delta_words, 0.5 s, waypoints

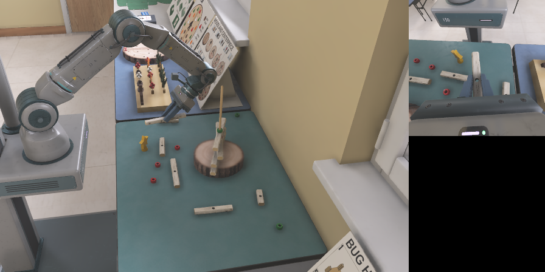R -130 826 1242, -66 71 -26, -37 0 93, 18. Camera 910, 1 59 81, 100 -2 0

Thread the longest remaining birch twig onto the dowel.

R right 40 up 83 near 63 ccw 21 close 7
